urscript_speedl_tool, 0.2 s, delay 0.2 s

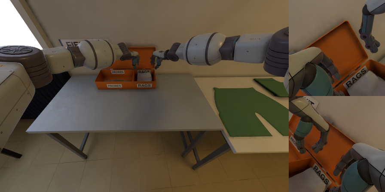R 85 429 791, -16 94 30, -44 -34 83, 30, tips 21 33 154, 30 83 155, 6 83 155. L -72 448 820, 9 96 26, -21 27 -94, 29, tips 21 -33 153, 30 -83 154, 6 -83 154. Base. Head 0 45. Camera 1448, 0 71 71, 100 0 0

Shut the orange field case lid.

speedl(in_tool([-0.007, -0.017, -0.018, -0.05, -0.01, -0.03]), a=5) # right
rq_move(192) # right
set_thumb([0.000, 0.000, 0.000]) # right
set_index([0.000, 0.000, 0.000]) # right
set_middle([0.000, 0.000, 0.000]) # right
speedl(in_tool([-0.007, 0.004, -0.008, 0.04, -0.03, 0.02]), a=5) # left
rq_move(193) # left
set_thumb([0.000, 0.000, 0.000]) # left
set_index([0.000, 0.000, 0.000]) # left
set_middle([0.000, 0.000, 0.000]) # left
set_base([0.000, 0.000, 0.00])
set_head([0.00, 0.00])
